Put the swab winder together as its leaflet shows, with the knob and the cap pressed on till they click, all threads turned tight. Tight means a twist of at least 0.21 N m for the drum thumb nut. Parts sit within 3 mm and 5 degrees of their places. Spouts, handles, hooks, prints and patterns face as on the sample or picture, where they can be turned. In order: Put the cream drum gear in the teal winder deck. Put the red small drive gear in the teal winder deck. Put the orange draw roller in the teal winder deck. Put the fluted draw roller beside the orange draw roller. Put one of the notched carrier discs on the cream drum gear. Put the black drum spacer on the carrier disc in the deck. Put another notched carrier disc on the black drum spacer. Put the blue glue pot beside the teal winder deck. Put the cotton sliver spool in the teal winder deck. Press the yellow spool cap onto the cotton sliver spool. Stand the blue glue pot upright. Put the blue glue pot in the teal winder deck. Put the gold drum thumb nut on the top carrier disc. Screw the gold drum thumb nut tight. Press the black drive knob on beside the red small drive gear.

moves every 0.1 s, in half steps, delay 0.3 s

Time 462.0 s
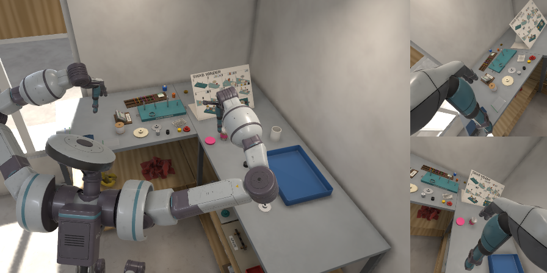C541 R528770587500600501507499600119t521486652i530630654m506630655e561740454 L375758599500600499493499400119t521514652i530370654m506370654e268742544

hold
B500501498
B502504493
B504508487
B506513479
B508518473
B510522466
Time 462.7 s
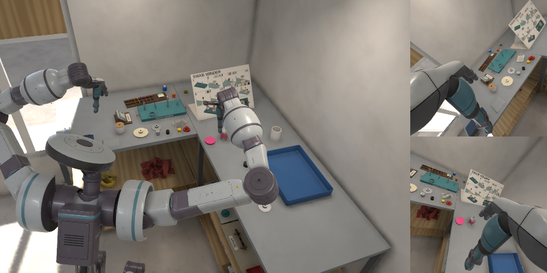C541 R529770586500600501508499600119t521486652i530630654m506630655e560740453 L376758599500600499492499400119t521514652i530370654m506370654e268742545

B511525460
B513528455
B515530450
B516533446
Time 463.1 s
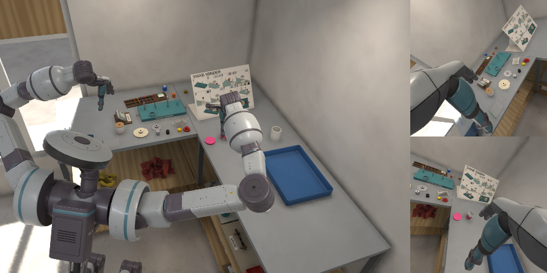C541 R534770578500600501516499599119t521486652i530630654m506630655e555740444 L383758605500600499484499401119t521514652i530370654m506370654e270742557

B517535442
B518537440
B519538438
B519539436
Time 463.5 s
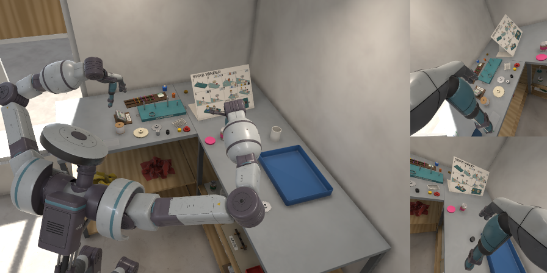C541 R542771564500600501530499595119t521486652i530630654m506630655e544740428 L396758612500600499470499405119t521514652i530370654m506370654e278742580

B520539436
B520539436
B519538438
B518537439
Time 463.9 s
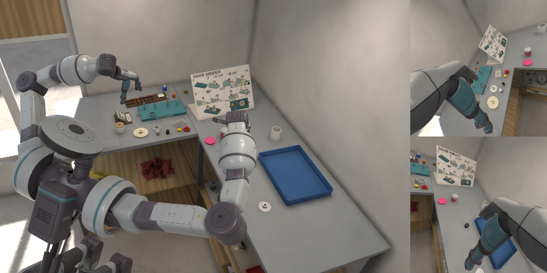C541 R549770544500600501547499588119t521486652i530630654m506630655e527740411 L414758618499600499453499412119t521514652i530370654m506370654e291742608

B517535442
B516533446
B515531450
B513528455
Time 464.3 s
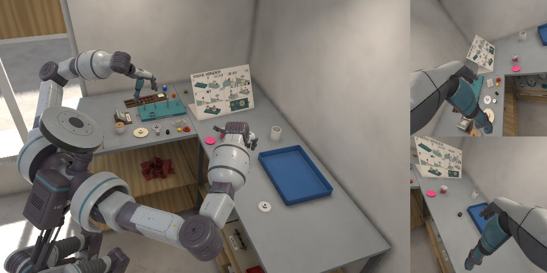C541 R552770524500600501562499579119t521486652i530630654m506630655e506741397 L432758620499600499438499421119t521514652i530370654m506370654e310742633

B511525460
B510521466
B508517472
B506513479
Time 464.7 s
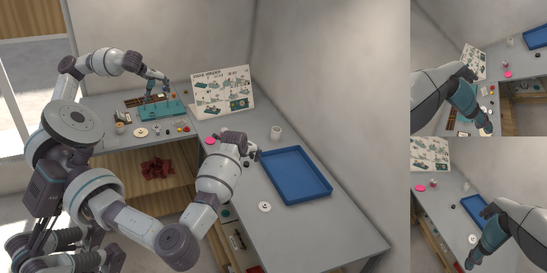C541 R552770508500600501572499569119t521486652i530630654m506630655e488740388 L446758620499600500428499431119t521514652i530370654m506370654e328742650

B504509486
hold
hold
hold
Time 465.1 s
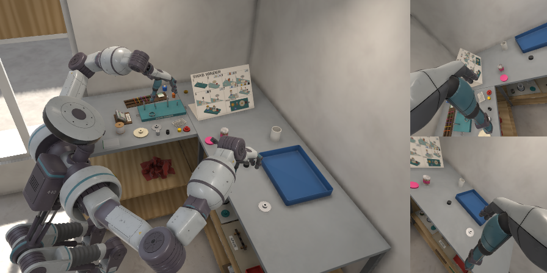C541 R551770500500600501577499564119t521486652i530630654m506630655e476740384 L454758619499600500423499436119t521514652i530370654m506370654e340742659

hold
hold
hold
hold
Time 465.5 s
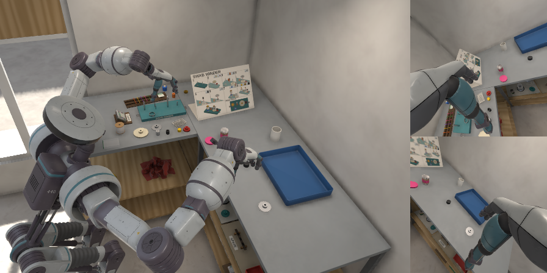C541 R551770499500600501578499563119t521486652i530630654m506630655e475740384 L455758619499600500422499437119t521514652i530370654m506370654e341742660

Li501500500
Li502500500m501500500
Li503500500m502500500
Lm503500500
hold
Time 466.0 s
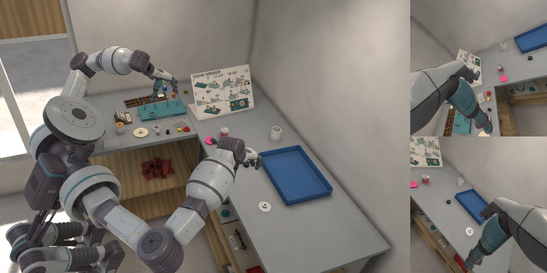C541 R551770499500600501578499563119t521486652i530630654m506630655e475740384 L454758619499600500422499437119t521514652i530371654m506370654e341742660

hold
Li501500500
hold
L497502502t500498501i500505501m500502500
L484506509t500495501i500509501m500506500
L470518520t500491501i500511500m500509500
L456540528500498500500t500489501i500510500m500511500
L450562533t500489501i500510500m500511500
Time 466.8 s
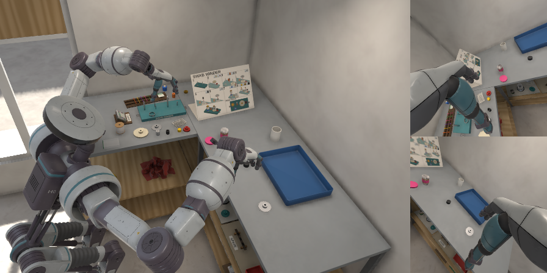C541 R551770499500600501578499563119t521486652i530630654m506630655e475740384 L454758619499600500422499437119t521513652i534372654m509370654e341742660

L447576536500498500500i500510500m500511500e427546513
L446582534500498500500i500511500m500511500e420548511
L446584534t500498498i500510500m500511500e422552507
L447586533500498500500t500495499i500511500m500511500e424550503
